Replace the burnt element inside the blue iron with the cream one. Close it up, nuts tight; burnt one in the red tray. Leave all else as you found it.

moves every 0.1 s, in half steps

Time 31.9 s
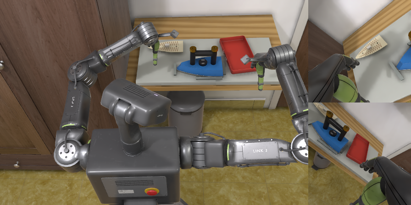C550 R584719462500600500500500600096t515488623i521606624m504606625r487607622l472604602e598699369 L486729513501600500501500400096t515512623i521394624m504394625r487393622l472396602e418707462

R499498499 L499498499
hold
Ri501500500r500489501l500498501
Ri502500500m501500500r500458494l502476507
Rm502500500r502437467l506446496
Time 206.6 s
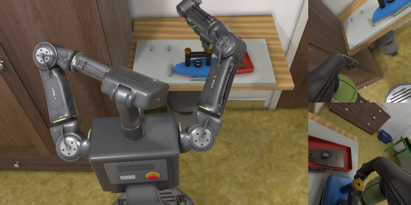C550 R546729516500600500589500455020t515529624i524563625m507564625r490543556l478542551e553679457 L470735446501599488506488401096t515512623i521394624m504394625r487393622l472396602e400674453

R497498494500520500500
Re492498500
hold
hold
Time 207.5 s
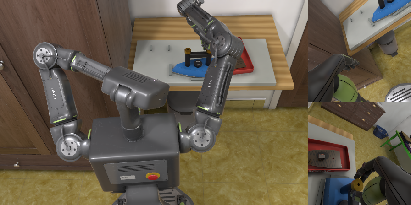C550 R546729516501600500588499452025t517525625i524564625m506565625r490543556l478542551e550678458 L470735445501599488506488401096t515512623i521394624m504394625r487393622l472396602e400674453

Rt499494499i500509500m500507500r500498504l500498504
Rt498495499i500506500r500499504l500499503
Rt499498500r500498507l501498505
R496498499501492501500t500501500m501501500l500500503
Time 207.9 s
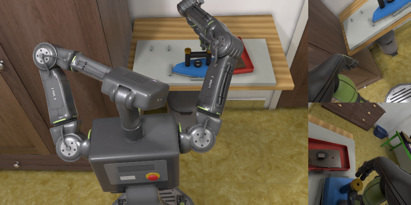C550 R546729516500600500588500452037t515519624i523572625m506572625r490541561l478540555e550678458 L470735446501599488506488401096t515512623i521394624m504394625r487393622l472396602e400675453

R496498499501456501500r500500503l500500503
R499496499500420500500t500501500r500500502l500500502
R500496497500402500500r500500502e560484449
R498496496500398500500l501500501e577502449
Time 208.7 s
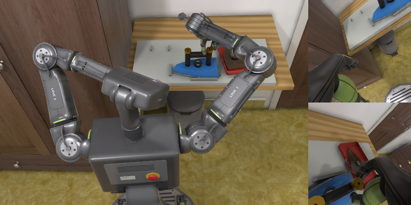C550 R546729516499600500571501570036t515521624i523572625m507572625r490540566l479539559e579684440 L470735446501599488506488401096t515512623i521394624m504394625r487393622l472396602e399675453

R497496497500400500500
R499496499500400500500
R499498499500400500500e546554469
R500498500501400501500
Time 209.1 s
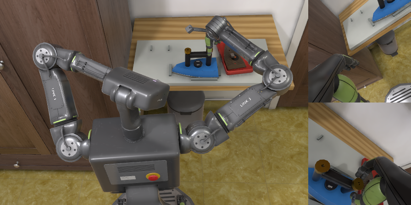C550 R545729516500600499512501599036t515521624i523572625m507572625r490540566l479539559e591696433 L470735445501599488506488401096t515512623i521394624m504394625r487393622l472396602e399675453

R500498500501402501500
R500500500500404500500
R499500499501402499500
R499500499503404500500
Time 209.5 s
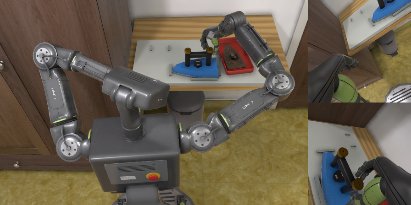C550 R546729516500600499435501576036t515521624i523572625m507572625r490540566l479539559e593703435 L470735445501599488506488401096t515512623i521394624m504394625r487393622l472396602e399674453

R499498499501436501500
R499498499500474500500
hold
Rt500504500i500497500m500495500
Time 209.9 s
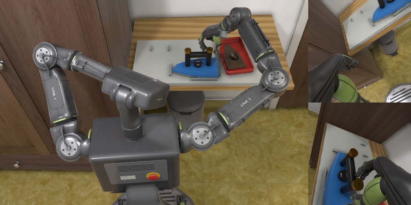C550 R546729516499600500415500553036t515521624i523572625m507572625r490540566l479539559e591704439 L470735446501599488506488401096t515512623i521394624m504394625r487393622l472396602e399674453

Ri500496500
Rt500504500m500495500
Rt500504500i500496500m500495500
Rm499500500
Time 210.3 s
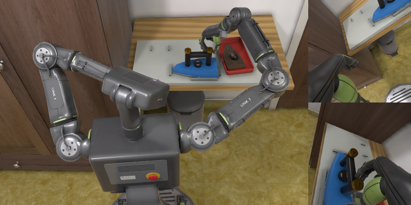C550 R546729516500600500416500554026t515526624i523567625m507567626r490540566l479539559e591704439 L470735446501599488506488401096t515512623i521394624m504394625r487393622l472396602e399674453

Rt500503500i500496500
Rt500499500i500496500
Rt500503499i500499500m500497499
Rt501513496i499495498m500492497r500500498l500501498
Rt501516496i499493498m500491497r500500497l501500497
Rt501518495i499491498m500490497l501501497
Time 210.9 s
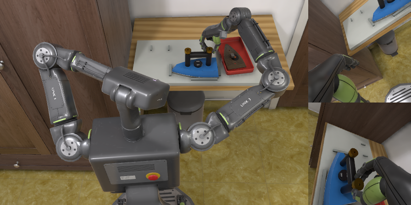C550 R546729516500600500416500554021t516529623i523565625m506566625r490540564l479539558e591704439 L470735446501599488506488401096t515512623i521394624m504394625r487393622l472396602e399674453

Rt502521493i499490497m500489496r500500497l501501498
Rt502523492i498489496m500488495r500500497l500500498
Rt502524492i498487496m500486495l500500498
Rt502525491r500500497l500500498
R499496499500504500500t502526490m499486494l500501498
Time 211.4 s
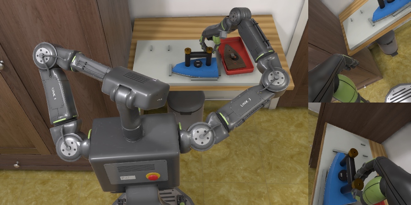C550 R546729516500600500416500554020t516530624i523564625m507565625r491540560l479540554e591704439 L470735446501599488506488401096t515512623i521394624m504394625r487393622l472396602e399674453

R499498499500538500500t502527490i498487496m499485494r499501497l500501498
R499498499500578500500t502528489i498486495l500501498
R497496497500596500500t502529488m499484493
R497496497500598500500t503532486i498484494m499482492r500501499l500501499e502478477
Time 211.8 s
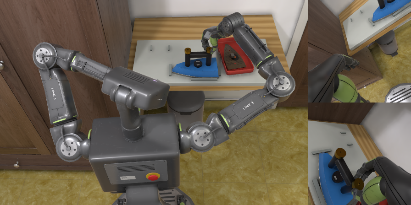C550 R545729516500600500458500591019t516530624i524564625m505565625r490541557l478541552e594704433 L470735445501599488506488401096t515512623i521394624m504394625r487393622l472396602e399674453

R499496499500600500500t503533486i498483494
R499496499499604499500r500501499
R497496497499606499500r500501499e462446525
R497498497500608500500
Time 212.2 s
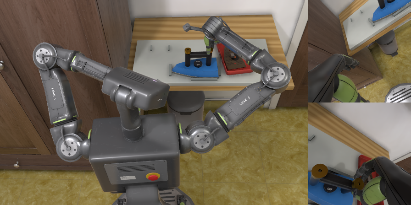C550 R545729516500600500534500594019t516531624i525564625m505566625r490542556l478542551e589695435 L470735446501599488506488401096t515512623i521394624m504394625r487393622l472396602e399675453

R499498499500610500500e435440548
R497498500497612500500
R496498499499590499500
R497498497500546500500
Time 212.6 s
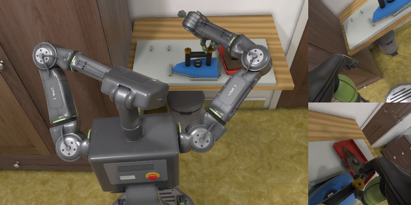C550 R545729516500600500587500549018t510531623i525562625m505567625r490542556l478542551e575684446 L469735446501599488506488401096t515512623i521394624m504394625r487393622l472396602e399675453

Rt510532486i496486495m500479491
hold
hold
R498498496500534500500t512532486i496485494e472486515
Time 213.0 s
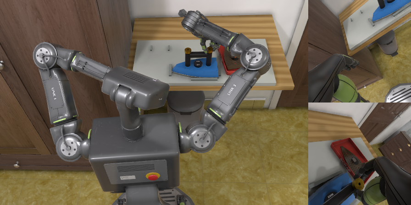C550 R545729516500600500590500545018t510531623i525562625m506567625r490542556l478542551e574684447 L470735446501599488506488401096t515512623i521394624m504394625r487393622l472396602e400674453

R498498496500562500500
R498498496497544500500
R497498494499516501500t513532485
hold
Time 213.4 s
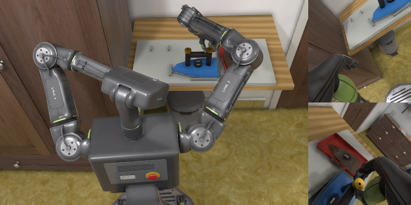C550 R545729517500600500598500520018t510531623i526562625m507567626r490542556l478542551e567682451 L470735446501599488506488401096t515512623i521394624m504394625r487393622l472396602e400674453

Rt515533485m499479490
R497498494499508501500
R498498496499548501500t516533485i495485494
R498498496499582501500e440496540
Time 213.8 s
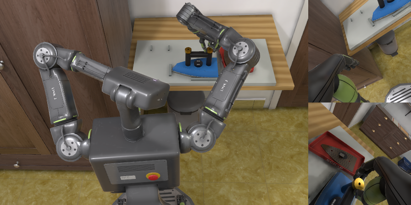C550 R546729517500600501600500497018t510531623i526562625m508567626r490542556l478542551e565682453 L470735446501599488506488401096t515512623i521394624m504394625r487393622l472396602e400674453

R496498496497562500500
Rt518533485i495484494m497478490
hold
Rt521533484m497477489
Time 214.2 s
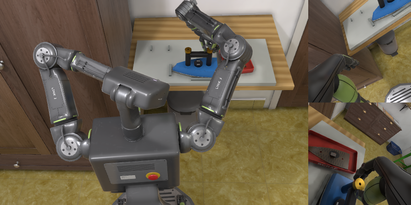C550 R546729517500600500598500479018t508531623i525561625m507567626r490542556l478542551e559681456 L470735446501599488506488401096t515512623i521394624m504394625r487393622l472396602e400674453

hold
hold
Rt515526490i497488496m500483493
Rt506509498i498496499m500494498
Rt499499500i500501500m500501500
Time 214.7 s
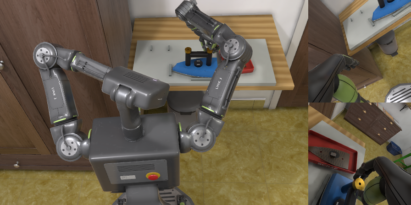C550 R546729517500600500598500480019t509531623i526562625m506567625r490542556l478542551e559681456 L470735446501599488506488401096t515512623i521394624m504394625r487393622l472396602e399674453

Rt500497500i499503500m500503500
Rt501495500i500505500m500505500
R497498494500502500500t504491500i499509500m500507499r500500503l501498502
Rt505493501i498508500m500504500r500499504l500499503
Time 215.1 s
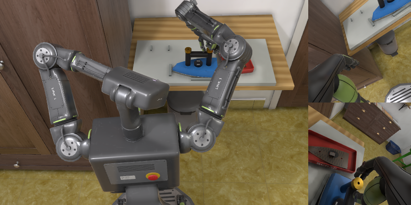C550 R545729516501600500598499478031t510525623i526569625m506573625r490542557l478541552e559681456 L470735446501599488506488401096t515512623i521394624m504394625r487393622l472396602e399675453

Rt504496501i498505500m500499500r500498507l500498505
R497496500t503499501i499501500r500500504
R497480500i499499500r500500503e491486495
R498458496r500500502l501500502e483472486
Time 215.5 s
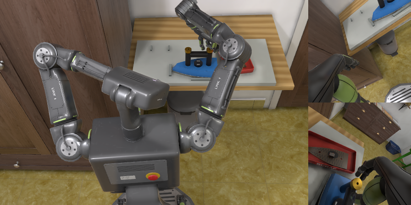C550 R545726516500600500598500478036t514521624i524573625m506572625r490541563l478539557e558680456 L470735446501599488506488401096t515512623i521394624m504394625r487393622l472396602e399675453

R498434482i500499500m501499500e478456471
R496422463r500500502l500500502e479444455
R499428441e491442439
R498448426r500499501l500500501e506450433
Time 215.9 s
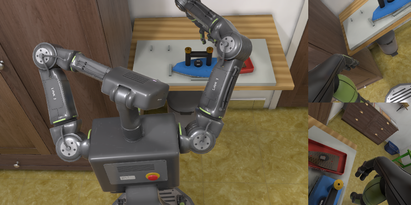C550 R545712507500600500598500478035t515521624i524572625m507572625r490541565l478539559e554669447 L469735445501599488506488401096t515512623i521394624m504394625r487393622l472396602e399675453

R500464436499500501500r500499501e509464445
R498476456e503476462
R498488479
R498496493
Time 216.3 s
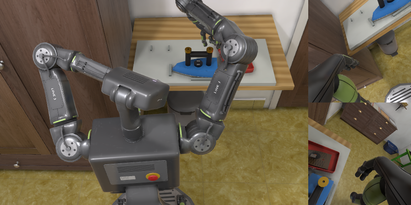C550 R545708499499600500598500478035t515521624i524572625m507572625r490540566l478539559e555663438 L470735445501599488506488401096t515512623i521394624m504394625r487393622l472396602e399675453

R499498499
hold
hold
hold
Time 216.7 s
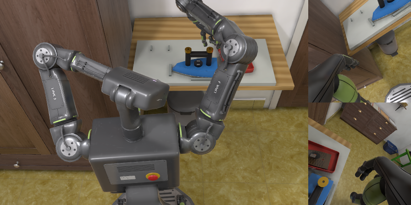C550 R545708499499600499598500478035t515521624i524572625m507572625r490540566l478539559e555663438 L470735445501599488506488401096t515512623i521394624m504394625r487393622l472396602e399675453

hold
hold
hold
hold
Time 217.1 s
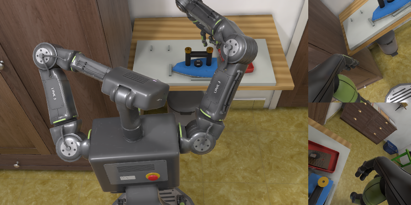C550 R545708499500600499598500478035t515521624i524572625m507572625r490540566l478539559e555663438 L470735445501599488506488401096t515512623i521394624m504394625r487393622l472396602e399675453

done
